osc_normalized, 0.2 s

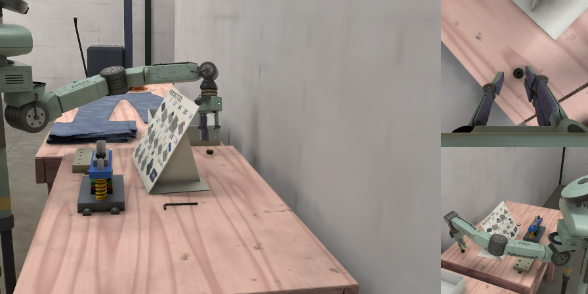R 830 -219 69, -12 -27 -96, -40 89 -20, 41. Base. Camera -191 -1710 497, 56 79 -25, 82 -58 4

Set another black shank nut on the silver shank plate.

[-0.006, -0.005, -0.002, 0.095, -0.086, -0.171, 0.32, 0.000, 0.000, 0.000]
